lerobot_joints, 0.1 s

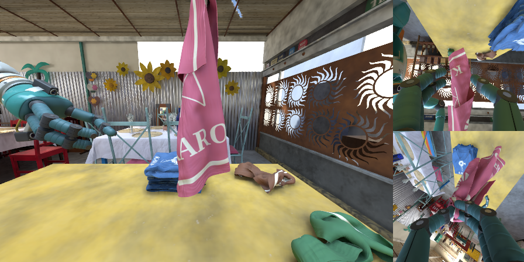R joints 103 50 -31 100 -90 96 66, 452 -37 1335, 48 49 -73, -83 -2 -56, 0, tips 0 -12 144, 12 1 145, -12 0 146. L joints 64 80 -59 96 -30 61 11, 454 194 1048, 0 -87 -50, 100 0 0, 45, tips 0 31 146, 12 -30 147, -12 -30 146. Torso joints 485. Base. Head 0 10. Camera 201 0 1099, 98 0 -17, 0 -100 0
{"right_j1.pos": 102.9, "right_j2.pos": 49.6, "right_j3.pos": -30.5, "right_j4.pos": 99.7, "right_j5.pos": -90.0, "right_j6.pos": 96.5, "right_j7.pos": 66.1, "right_grip.pos": 0, "right_thumb_x.pos": 0.0, "right_thumb_y.pos": -12.2, "right_thumb_z.pos": 143.8, "right_index_x.pos": 11.5, "right_index_y.pos": 0.7, "right_index_z.pos": 144.6, "right_middle_x.pos": -11.5, "right_middle_y.pos": 0.5, "right_middle_z.pos": 145.7, "left_j1.pos": 64.3, "left_j2.pos": 80.4, "left_j3.pos": -58.5, "left_j4.pos": 96.0, "left_j5.pos": -30.2, "left_j6.pos": 60.9, "left_j7.pos": 10.8, "left_grip.pos": 35, "left_thumb_x.pos": 0.0, "left_thumb_y.pos": 31.3, "left_thumb_z.pos": 145.8, "left_index_x.pos": 11.5, "left_index_y.pos": -30.4, "left_index_z.pos": 146.7, "left_middle_x.pos": -11.5, "left_middle_y.pos": -30.5, "left_middle_z.pos": 146.5, "t1.pos": 485.1, "forward.pos": 0.0, "left.pos": 0.0, "turn_left.pos": 0.0, "pan.pos": 0.0, "tilt.pos": 10.1}

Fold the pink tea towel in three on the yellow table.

{"right_j1.pos": 102.9, "right_j2.pos": 49.6, "right_j3.pos": -30.5, "right_j4.pos": 99.7, "right_j5.pos": -90.0, "right_j6.pos": 96.5, "right_j7.pos": 66.1, "right_grip.pos": 0, "right_thumb_x.pos": 0.0, "right_thumb_y.pos": 9.0, "right_thumb_z.pos": 132.4, "right_index_x.pos": 11.5, "right_index_y.pos": -14.1, "right_index_z.pos": 135.8, "right_middle_x.pos": -11.5, "right_middle_y.pos": -17.7, "right_middle_z.pos": 135.4, "left_j1.pos": 64.3, "left_j2.pos": 80.4, "left_j3.pos": -58.5, "left_j4.pos": 96.0, "left_j5.pos": -30.2, "left_j6.pos": 61.0, "left_j7.pos": 10.8, "left_grip.pos": 35, "left_thumb_x.pos": 0.0, "left_thumb_y.pos": 31.5, "left_thumb_z.pos": 145.8, "left_index_x.pos": 11.5, "left_index_y.pos": -30.5, "left_index_z.pos": 146.6, "left_middle_x.pos": -11.5, "left_middle_y.pos": -30.6, "left_middle_z.pos": 146.4, "t1.pos": 485.1, "forward.pos": 0.0, "left.pos": 0.0, "turn_left.pos": 0.0, "pan.pos": 0.0, "tilt.pos": 10.1}
